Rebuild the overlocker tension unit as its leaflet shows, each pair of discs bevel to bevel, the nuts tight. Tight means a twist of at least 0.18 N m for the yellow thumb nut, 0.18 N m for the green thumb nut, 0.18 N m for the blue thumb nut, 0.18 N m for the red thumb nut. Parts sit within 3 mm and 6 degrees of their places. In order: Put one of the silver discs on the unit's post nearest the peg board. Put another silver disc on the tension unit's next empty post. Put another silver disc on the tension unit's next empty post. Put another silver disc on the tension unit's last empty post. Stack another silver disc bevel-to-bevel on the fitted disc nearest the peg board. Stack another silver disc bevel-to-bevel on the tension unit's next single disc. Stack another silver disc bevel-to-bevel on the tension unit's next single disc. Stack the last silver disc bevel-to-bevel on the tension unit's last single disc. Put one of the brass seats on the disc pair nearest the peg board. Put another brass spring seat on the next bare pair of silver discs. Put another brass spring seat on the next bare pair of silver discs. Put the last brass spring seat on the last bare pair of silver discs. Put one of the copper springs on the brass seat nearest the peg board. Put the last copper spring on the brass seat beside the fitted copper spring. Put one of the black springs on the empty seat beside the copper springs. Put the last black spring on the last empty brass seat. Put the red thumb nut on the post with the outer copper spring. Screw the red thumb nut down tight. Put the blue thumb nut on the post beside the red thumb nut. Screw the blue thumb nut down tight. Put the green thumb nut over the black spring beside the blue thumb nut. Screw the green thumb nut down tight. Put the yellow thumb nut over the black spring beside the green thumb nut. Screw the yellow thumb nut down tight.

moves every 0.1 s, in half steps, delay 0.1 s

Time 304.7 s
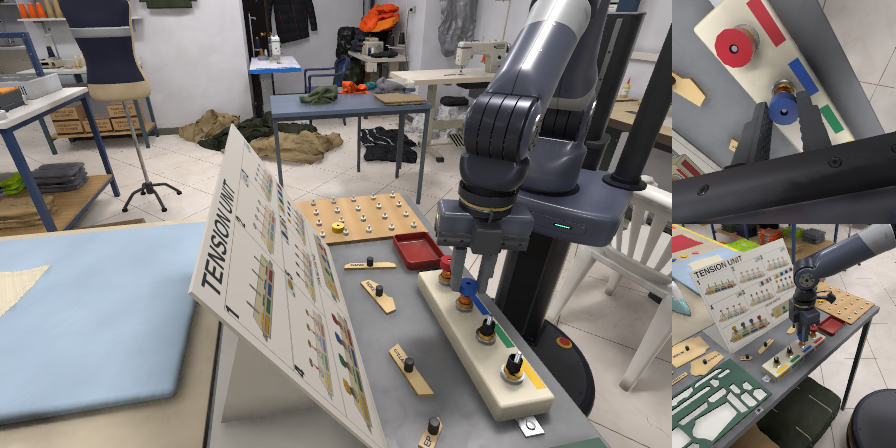C530 R548589354500600499597500477025e590485412

R500498504500524500500
hold
hold
hold
R502500502500492500500
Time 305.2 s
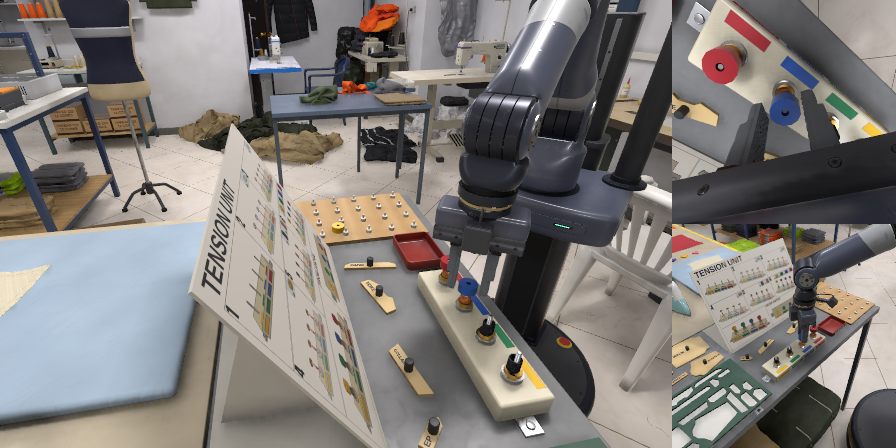C530 R548589355500600499591500458033e590485412

R502500500500454500500
R500498500500412500500
R500498502500394500500
R500498502500392500500
R500498502500388500500
